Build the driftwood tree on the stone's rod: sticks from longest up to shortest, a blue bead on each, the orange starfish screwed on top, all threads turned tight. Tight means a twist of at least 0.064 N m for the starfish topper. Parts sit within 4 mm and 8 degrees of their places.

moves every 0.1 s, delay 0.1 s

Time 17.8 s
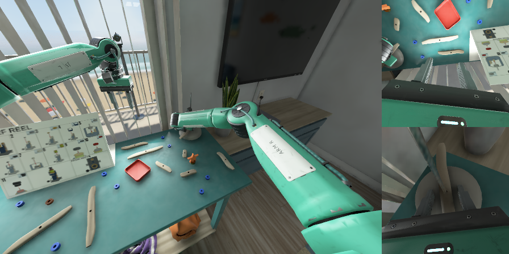C538 R502639428535569563588500452052e550562334 L428571375500600501401500488053e381532295 E493536

R501498496
R498494492
R494487486500499500500
R489480477500496500500
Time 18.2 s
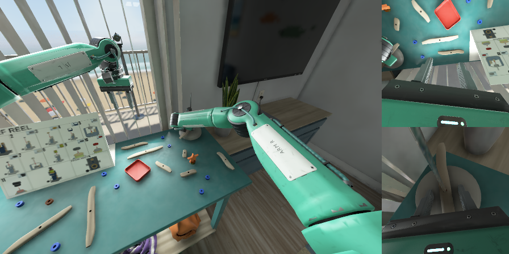C538 R501638426535569563588500452052e550560334 L428571375500600501401500488053e381532295 E493536

R487478475500492500500
R487484477500487500500
R487491480500483500500
R486496484500482500500
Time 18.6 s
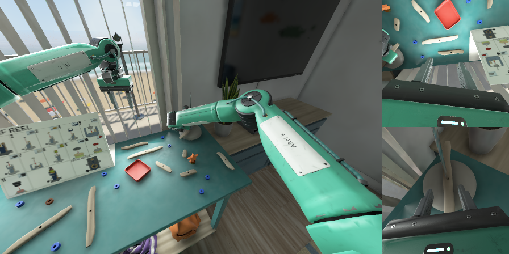C538 R494629416524569568594500466052e558549334 L428571375500600501401500488053e381532295 E493536

R486498487500482500500
R484499488500481500500e497502500
R484500490500481500500e494505501
R483502492500481500500e494508501
